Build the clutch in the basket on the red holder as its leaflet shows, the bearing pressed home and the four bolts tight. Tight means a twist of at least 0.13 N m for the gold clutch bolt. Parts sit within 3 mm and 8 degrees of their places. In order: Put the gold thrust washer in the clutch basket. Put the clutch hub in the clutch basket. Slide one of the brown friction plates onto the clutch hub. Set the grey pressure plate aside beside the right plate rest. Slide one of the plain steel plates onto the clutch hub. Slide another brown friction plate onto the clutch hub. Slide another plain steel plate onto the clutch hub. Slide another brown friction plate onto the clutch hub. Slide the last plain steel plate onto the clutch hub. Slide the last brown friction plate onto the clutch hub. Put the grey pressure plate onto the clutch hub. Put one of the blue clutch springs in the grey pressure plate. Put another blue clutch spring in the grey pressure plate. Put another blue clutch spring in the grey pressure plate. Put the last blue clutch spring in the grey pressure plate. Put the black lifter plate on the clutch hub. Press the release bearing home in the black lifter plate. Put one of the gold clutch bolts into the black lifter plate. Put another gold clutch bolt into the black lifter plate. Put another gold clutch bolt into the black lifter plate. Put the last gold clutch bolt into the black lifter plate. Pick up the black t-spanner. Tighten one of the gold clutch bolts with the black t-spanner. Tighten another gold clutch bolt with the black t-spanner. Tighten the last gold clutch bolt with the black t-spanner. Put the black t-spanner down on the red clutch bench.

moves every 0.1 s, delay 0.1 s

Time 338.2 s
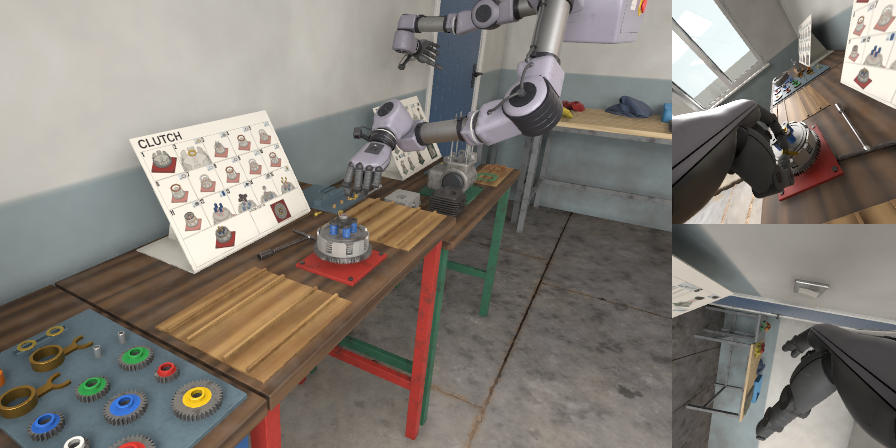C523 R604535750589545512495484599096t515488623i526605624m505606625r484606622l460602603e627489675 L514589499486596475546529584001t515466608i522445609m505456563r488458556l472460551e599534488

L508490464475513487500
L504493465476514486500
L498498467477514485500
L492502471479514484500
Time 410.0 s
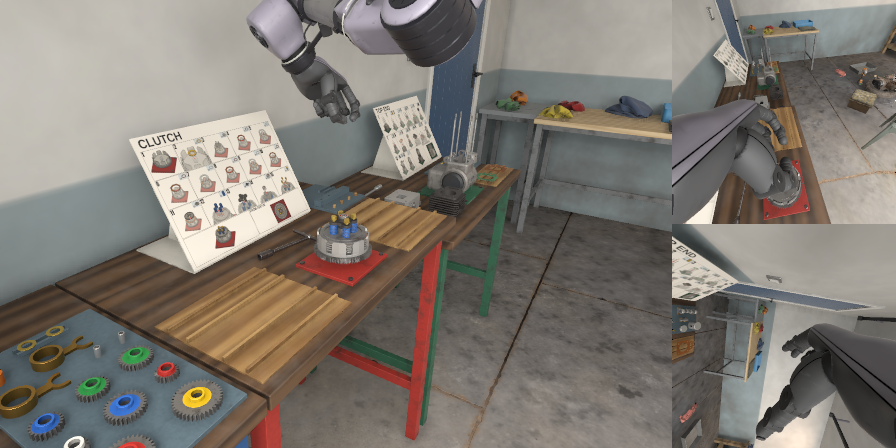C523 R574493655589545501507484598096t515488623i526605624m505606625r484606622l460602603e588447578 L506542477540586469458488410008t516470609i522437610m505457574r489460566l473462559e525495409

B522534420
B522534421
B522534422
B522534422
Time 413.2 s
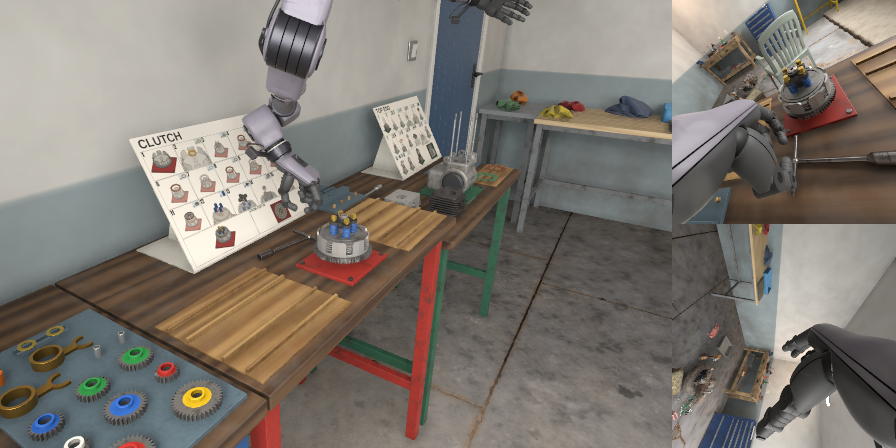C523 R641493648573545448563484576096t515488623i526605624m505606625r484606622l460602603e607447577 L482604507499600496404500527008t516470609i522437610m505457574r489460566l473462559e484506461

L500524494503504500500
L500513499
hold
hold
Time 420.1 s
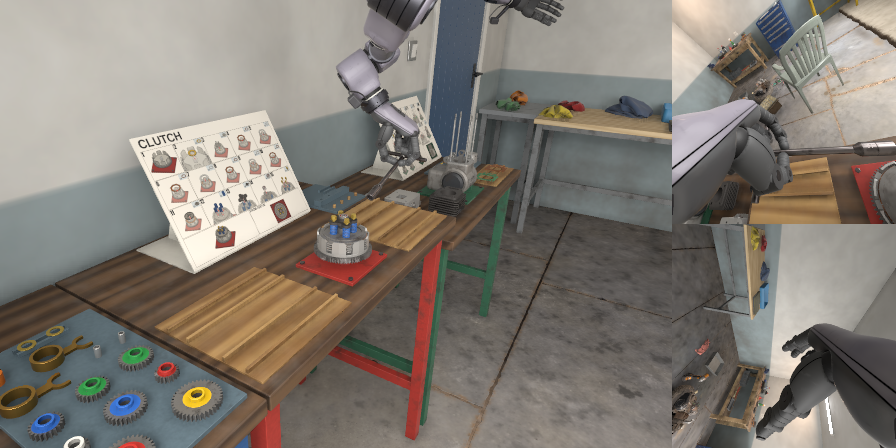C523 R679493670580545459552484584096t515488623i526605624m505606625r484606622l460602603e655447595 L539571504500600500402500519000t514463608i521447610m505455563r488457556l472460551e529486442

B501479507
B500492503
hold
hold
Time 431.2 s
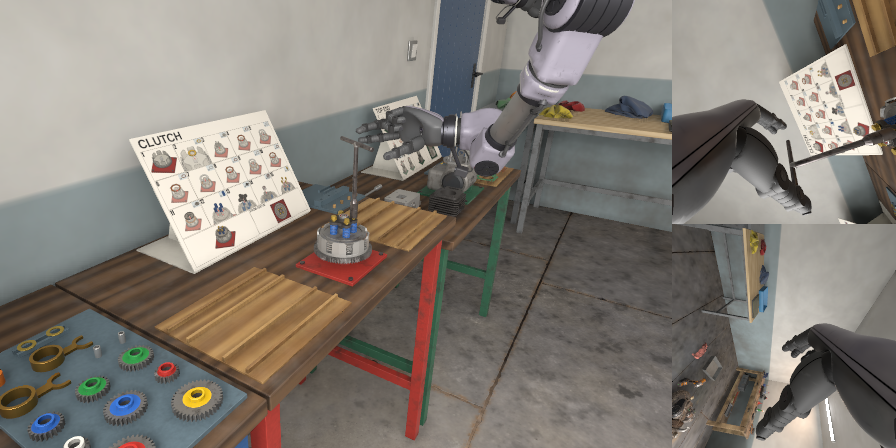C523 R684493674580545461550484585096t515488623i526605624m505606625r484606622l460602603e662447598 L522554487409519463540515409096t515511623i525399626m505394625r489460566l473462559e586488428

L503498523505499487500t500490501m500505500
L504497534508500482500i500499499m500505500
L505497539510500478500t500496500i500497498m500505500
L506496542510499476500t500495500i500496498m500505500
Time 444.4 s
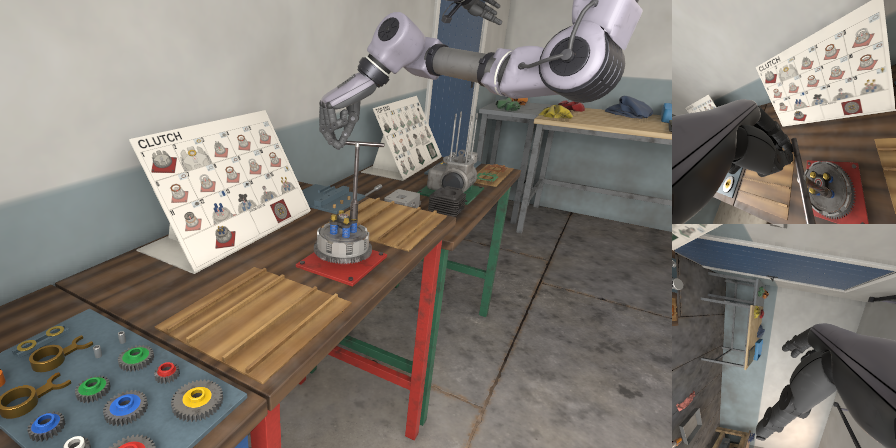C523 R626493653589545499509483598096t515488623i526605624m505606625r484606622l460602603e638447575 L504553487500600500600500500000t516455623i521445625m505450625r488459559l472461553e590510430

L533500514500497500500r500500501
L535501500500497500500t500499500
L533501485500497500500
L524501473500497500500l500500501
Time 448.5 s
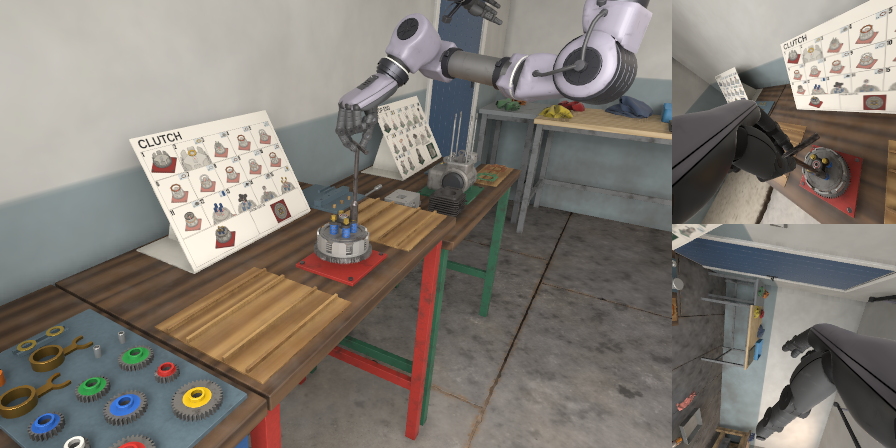C523 R626493652589545499510484598096t515488623i526605624m505606625r484606622l460602603e638447575 L512553482500600500596500528006t515465625i521445626m505444625r489460566l473462559e598512436

L500500500500517500500t503476490i499511495m500508495r500500497l500500497
L500500500500530500500t504468485i499516493m500512493
L500499500500530500500t504470486r500500497
L500499500500524500500t503472487i499517492r500500497l500500498
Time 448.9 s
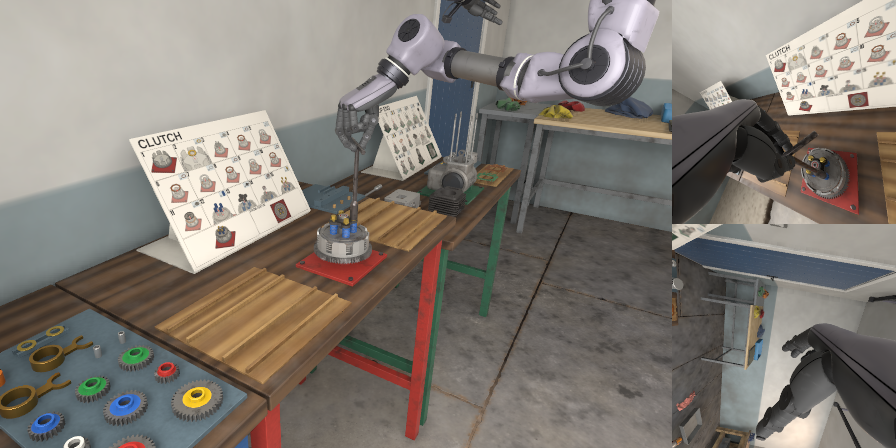C523 R626493652589545499510484598096t515488623i526605624m505606625r484606622l460602603e638447575 L512553482500600499600500505003t515462624i521445626m505445624r489460563l473462557e598511429

L500499501501520500500m500512493l500500498
L499498501501519500500r500500497l500500498
L499498500500519500500l500499498
L500499500500519500500m500512494r500499497l500499498
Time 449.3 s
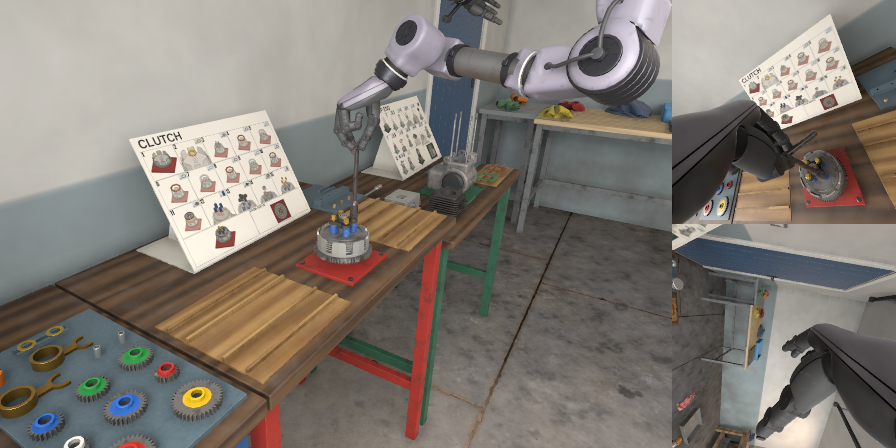C523 R626493652589545499510484598096t515488623i526605624m505606625r484606622l460602603e638447575 L512553483500600499596500472002t515462624i521445625m505445624r489460560l473462554e595509420

L500499500501520500500
L500498500501520500500r500499498l500499498
L500499500500519500500
L500499500500519500500
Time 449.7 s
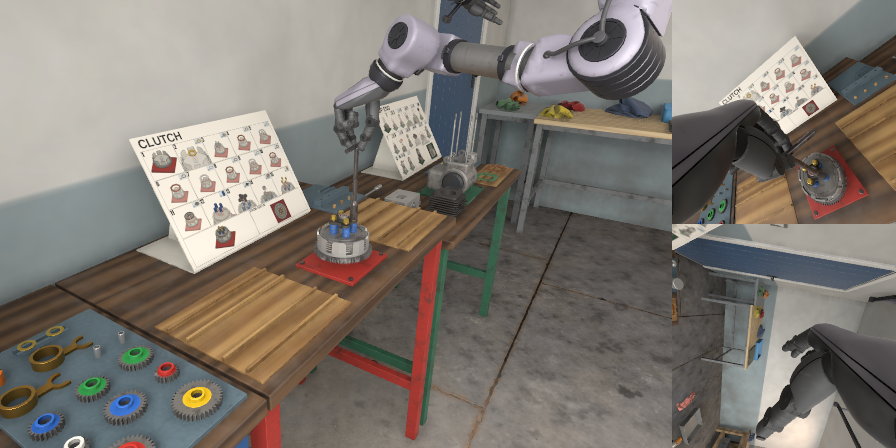C523 R626493652589545499510484598096t515488623i526605624m505606625r484606622l460602603e638447575 L512553483500600500584500446002t516462624i521444626m505446624r488459557l473461552e591505412

L500498500501519499500i498518492m500511494r500499499l500499499
L500499499501520499500
L500499500500520500500
L500499500500519500500
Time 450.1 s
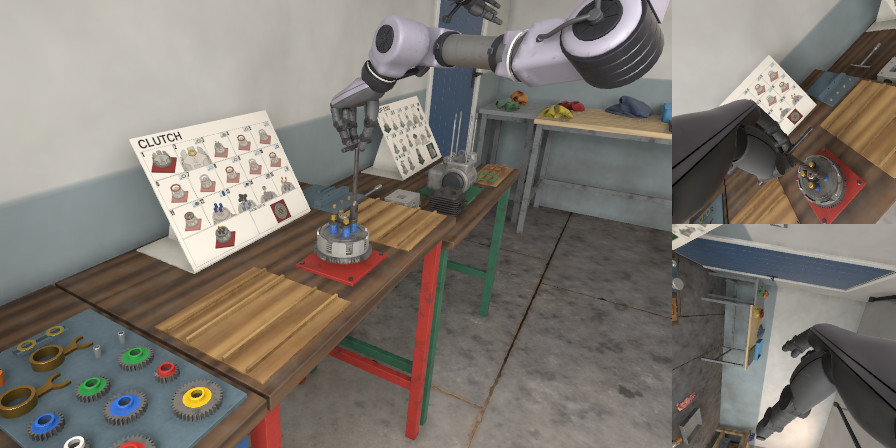C523 R626493652589545499510484598096t515488623i526605624m505606625r484606622l460602603e638447575 L513553482500600500565500424002t517462624i521443626m505447624r488458556l472460551e584500405

L500499500500520500500
L499498499500520500500t500472487i498521491m500508495r500499500
L499498500501520499500
L500498500501518499500
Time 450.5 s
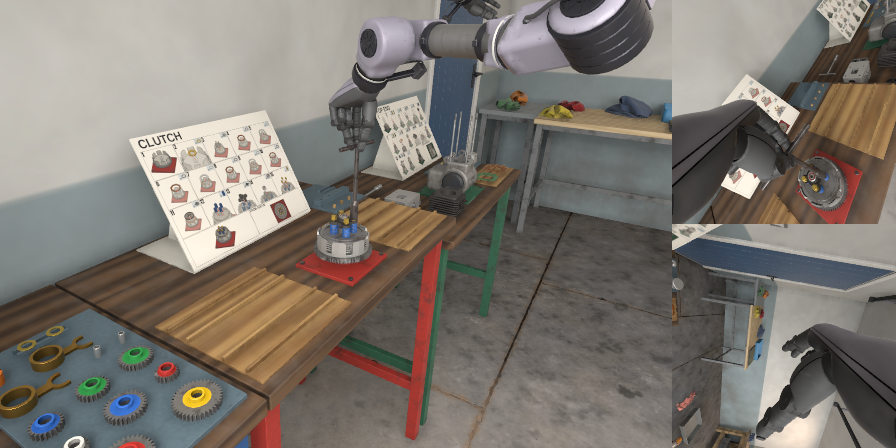C523 R626493652589545499510484598096t515488623i526605624m505606625r484606622l460602603e638447575 L513553482499600499541499409002t517462624i521443626m505448624r488457556l472460551e578495402

L500498500500514500500
L500498500500510500500
L500498501500508500500t499473488i498523490m500508496
L499498500500507500500
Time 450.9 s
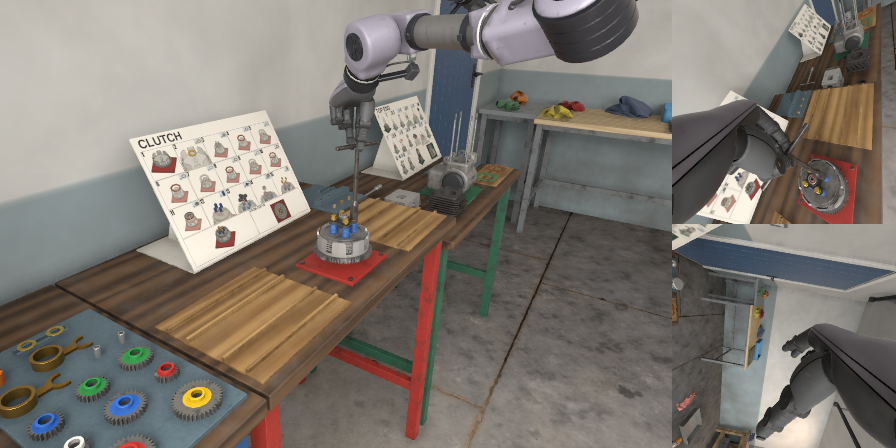C523 R626493652589545499509484598096t515488623i526605624m505606625r484606622l460602603e638447575 L513553482500600500521500402002t517462624i521442626m505448623r488457556l472460551e573492402

L500499500500507500500
L500499500500507500500
L500499500500507499500
L500498500500507499500t498473487m500507496
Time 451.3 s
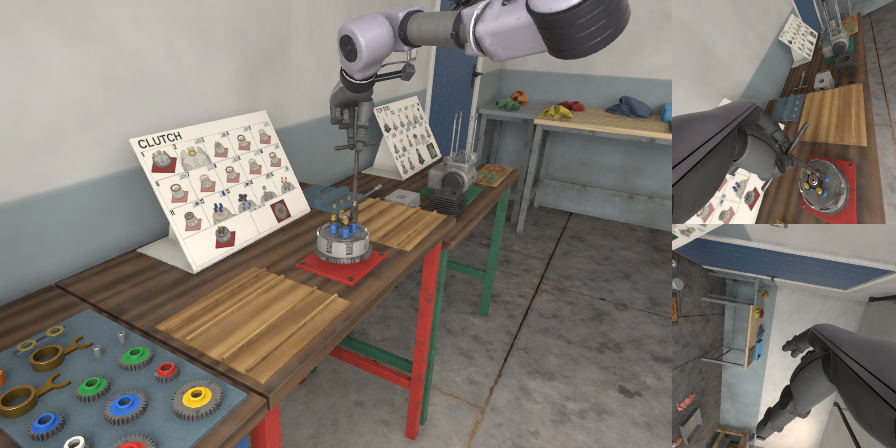C523 R626493652589545499509484598096t515488623i526605624m505606625r484606622l460602603e638447575 L513553482499600500512500401002t517462624i521442627m505448624r488457556l472460551e571492403

L500498500500507500500
L500499501500507500500
L500499500500507500500
L500498500500507500500
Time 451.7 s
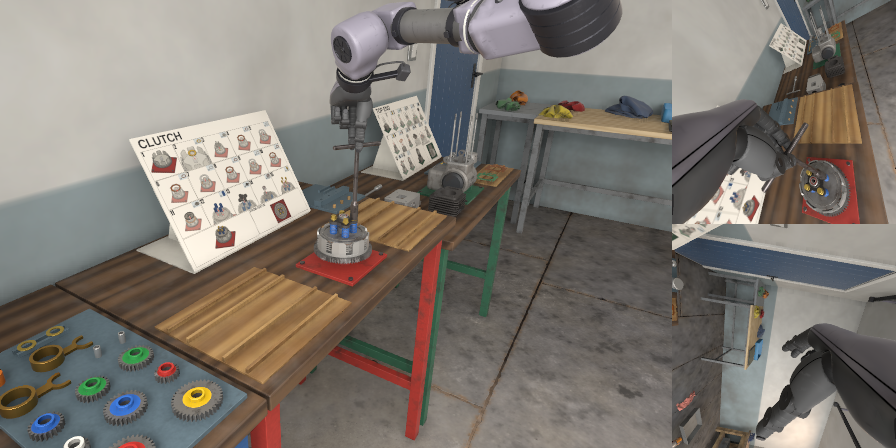C523 R626493652589545499509484598096t515488623i526605624m505606625r484606622l460602603e638447575 L513553482500600500502500400002t517462624i521442627m505448624r488457556l472460551e569491404

L500498500501507500500t497474487
L499499500501507500500
L500498500500508500500
L500498501500508500500
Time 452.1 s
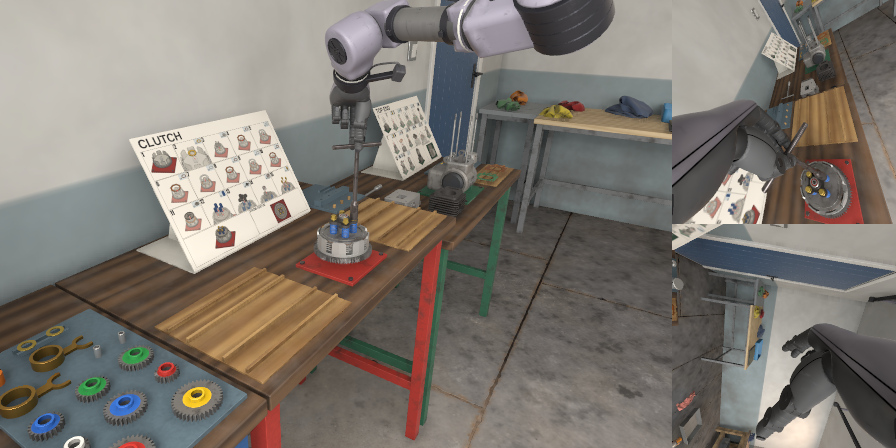C523 R626493652589545499509484598096t515488623i526605624m505606625r484606622l460602603e638447575 L513553482500600500493500400002t517461624i521441627m505448624r488457556l472460551e568491405

L500498501500507500500t496474488i498523490m500506497
L499498500500508500500
L500500500500500500500
hold
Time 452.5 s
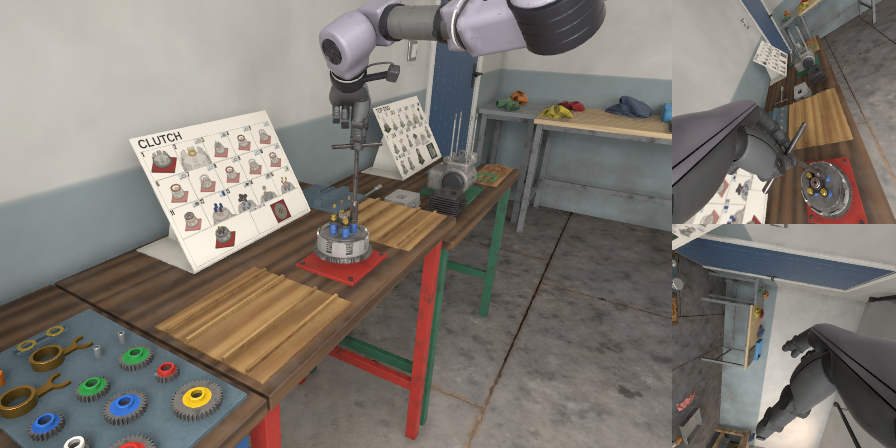C523 R626493652589545499509484598096t515488623i526605624m505606625r484606622l460602603e638447575 L513553482499600500483500401002t517462624i521441627m505448624r488457556l472460551e566491407

Lt496474488i498524489
hold
hold
L500499500500495500500t497478490i498521491m500505497
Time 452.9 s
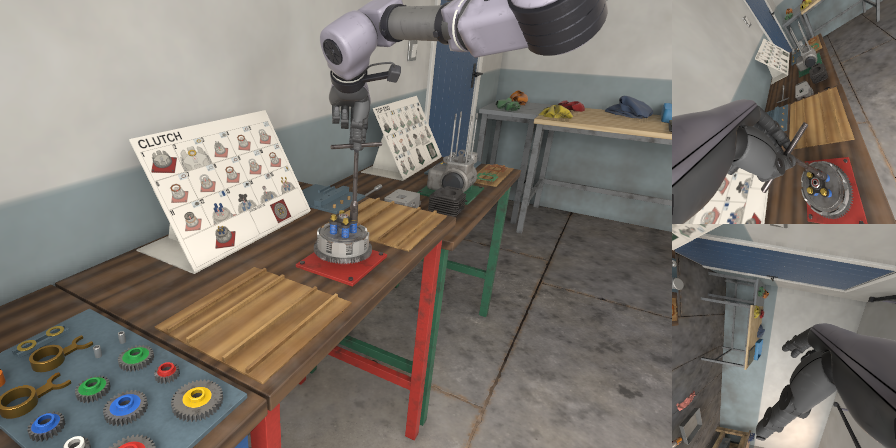C523 R626493652589545499509484598096t515488623i526605624m505606625r484606622l460602603e638447575 L512553482499600500487500401002t516462624i521442627m505448624r488457556l472460551e567491406

L500499500500489500500t498490497i499509497m500502499
L500499501500483500500t501500500i500499500m500501500
L500500501500479500500t500501500m500500499
L500500501501477500500i500499500m500500499
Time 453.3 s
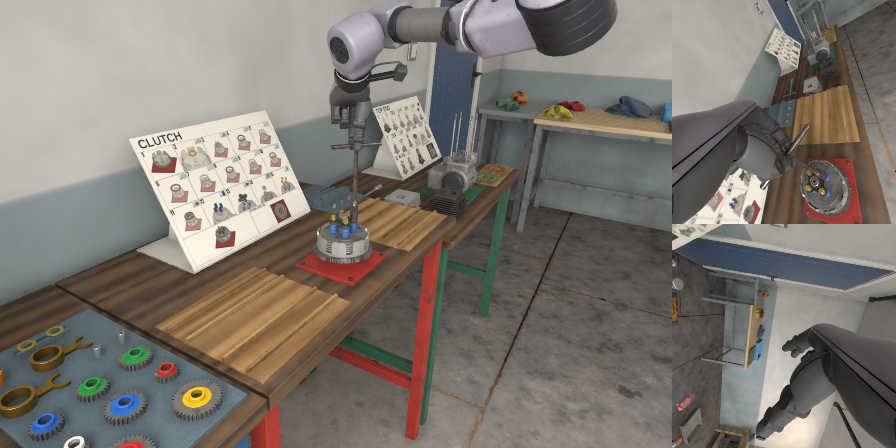C523 R626493652589545499510484598096t515488623i526605624m505606625r484606622l460602603e638447575 L512553482499600500502500400004t516463624i521442627m505447625r488457556l472460551e569491404

L500500500501478500500t500500499i500499500m500499500
L501500500500482501500t500501500i500497500m500498500
L500500500500486501500t500505500i501494500m500493500r500501502l500501502
L500500500500492500500t499508500i501494499m500490500r500502506l500501504
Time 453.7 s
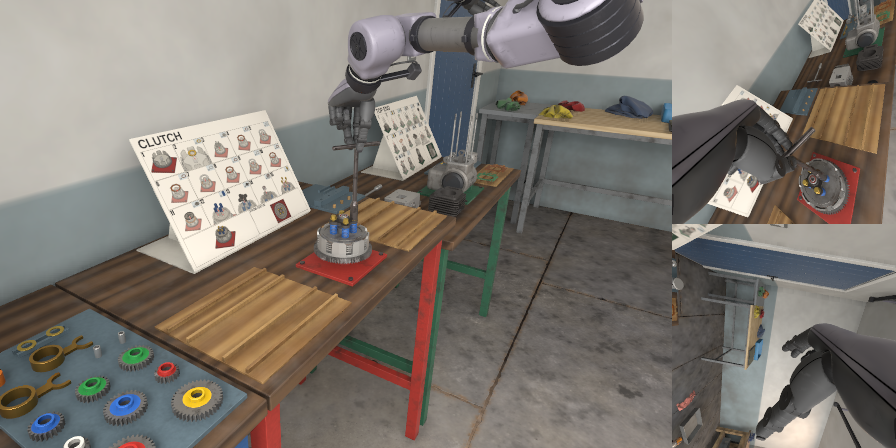C523 R626493652589545499510484598096t515488623i526605624m505606625r484606622l460602603e638447575 L512553482499600500533500406008t517465624i522440627m505444625r488457556l472460551e575494402

Lt499506500i500497499m500493500r500503507l500501504
Lt499502500m500497501r500502506l500501505
Li500501500r500501504l500501504
Lr500500503l500501504
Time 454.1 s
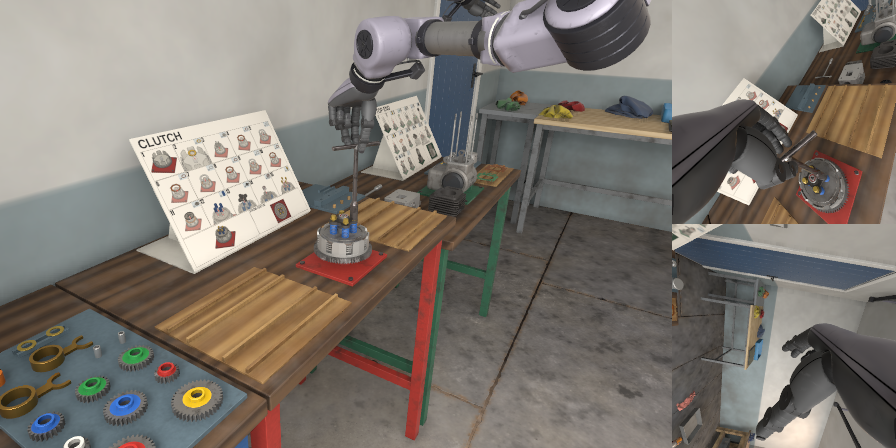C523 R626493652589545499510484598096t515488623i526605624m505606625r484606622l460602603e638447575 L512553482499600500540500408022t516472624i522435626m505436625r489460563l473461555e577495402

hold
hold
hold
L500500500500497500500
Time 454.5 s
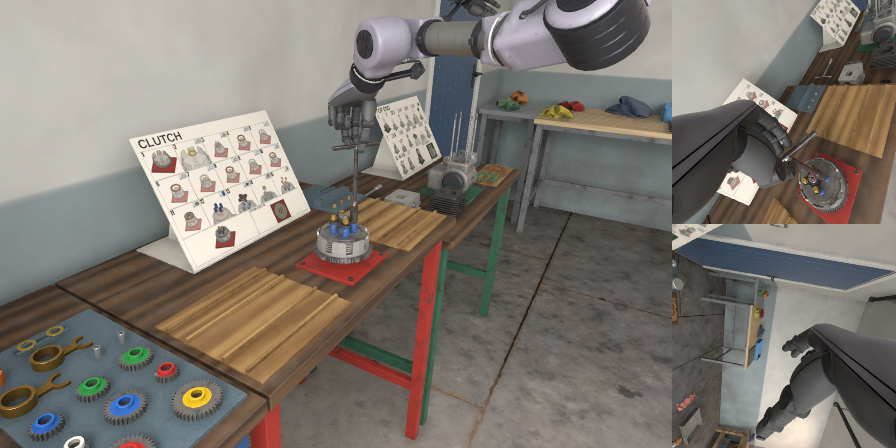C523 R626493652589545499509484598096t515488623i526605624m505606625r484606622l460602603e638447575 L512553482499600500539500408021t515471624i522435626m505436625r489460566l473462559e577495402

L500499499500494500500i500503500m500502500
L501499498500493500500t500496501i499506500m500505500
L501500498500493500500i499507500m500505500
Lt500496500i499507499m500505500
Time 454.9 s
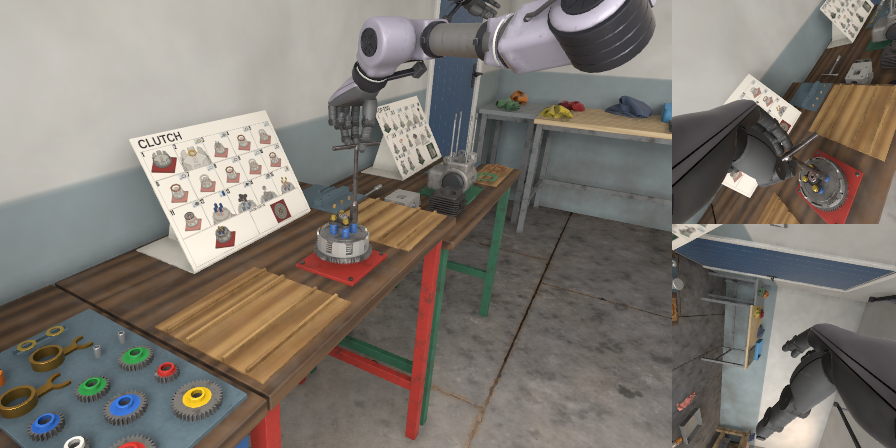C523 R626493652589545499510484598096t515488623i526605624m505606625r484606622l460602603e638447575 L513553482499600500547500412015t515469625i522439626m505439625r489460566l473462559e578495402

Lt500494500i499507500m500505500
Lt500494500i499506500m500505500
Lt500499500i500503500m500506500
Lt500497499i500504499m500501500
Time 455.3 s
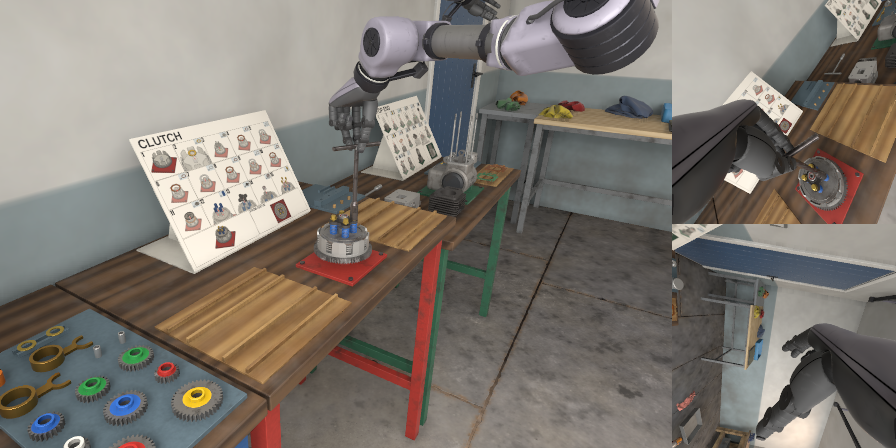C523 R626493652589545499510484598096t515488623i526605624m505606625r484606622l460602603e638447575 L513553482499600500549500413006t515465625i521445627m505445626r489460566l473462559e579496402

Lt501485495i499509497m500505497r500500499l500500499
Lt503473489i499514494m500509494r500500497l500500497
L500498500500498500500t504466485i499518492m500514492
L500495500500496500500t504468485r500500497
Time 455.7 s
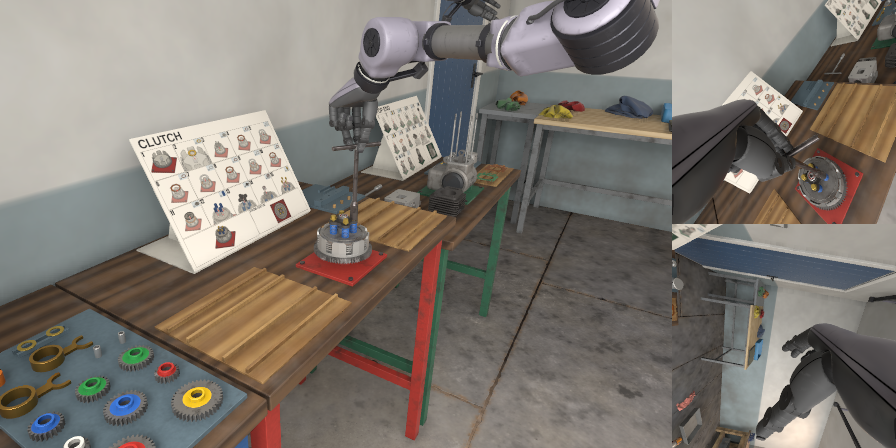C523 R626493652589545499510484598096t515488623i526605624m505606625r484606622l460602603e638447575 L513553482500600500549500413003t515464624i521447626m505446625r489460564l473462557e579496402

L500494501500496500500m500514492r500500497l500500498
L500493501500497500500l500500498
L500494501i499518492r500500497l500500498
L499494500l500499498
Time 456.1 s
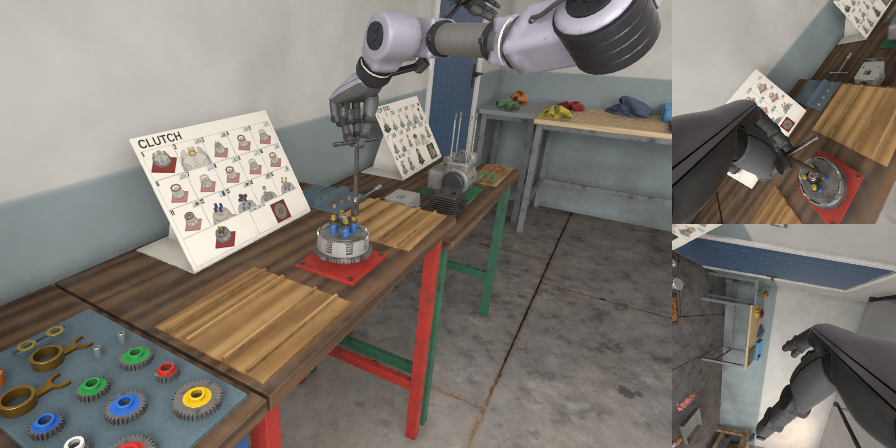C523 R626493653589545499510484598096t515488623i526605624m505606625r484606622l460602603e638447575 L513551482500600500553500415002t515463624i521447626m505446625r489460560l473462555e580496401

Lr500499497l500499498
L500498500
Lt505469486r500499498l500499498
hold
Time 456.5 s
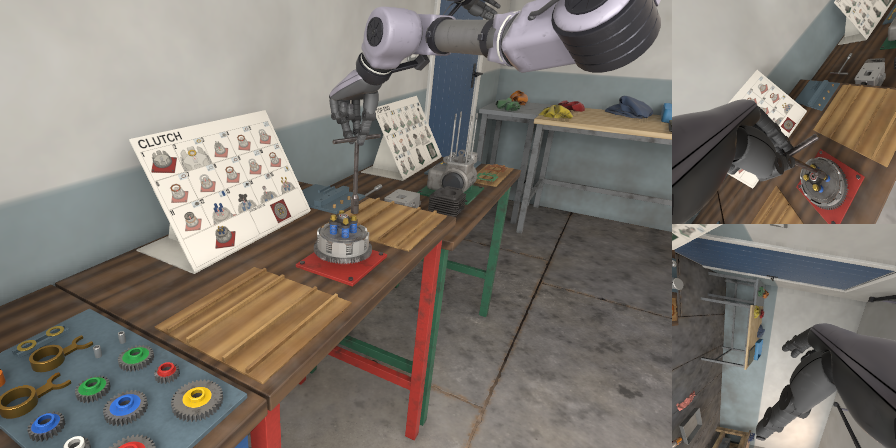C523 R626493652589545499510484598096t515488623i526605624m505606625r484606622l460602603e638447575 L513550482500600500553500415002t515463624i521447626m505446625r488459557l473461553e579495401

L500499500500499500500
L500499503498493502500r500498499l500499499
L501500506496486505500
L500500512493479507500
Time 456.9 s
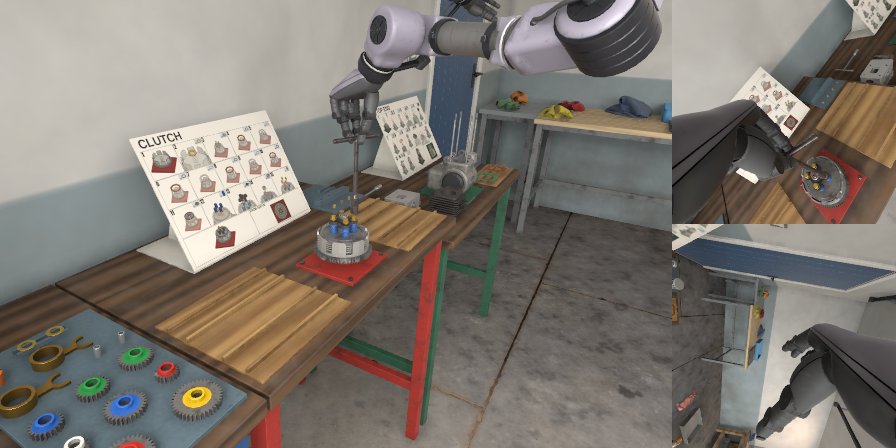C523 R626493652589545499509484598096t515488623i526605624m505606625r484606622l460602603e638447575 L513549482498600498559500420002t515463624i521447626m505446625r488457556l472460551e581497402

L498501515491472508500
L493501520489468508500
L490503522487466508500
L485503523487467507500
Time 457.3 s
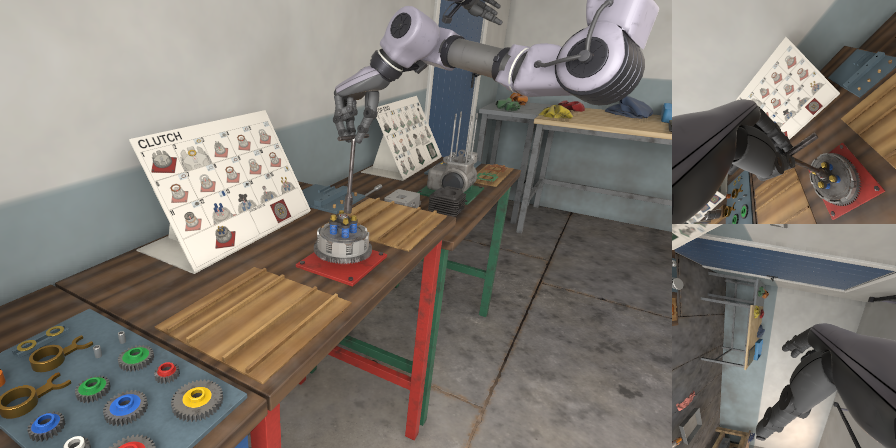C523 R626493652589545499509484598096t515488623i526605624m505606625r484606622l460602603e638447575 L510550488492598482587498451002t515463624i521447626m505446625r488457556l472460551e594510425

L483504521487470505500
L483503517489476503500
L486502513492483502500
L492502506495491502500
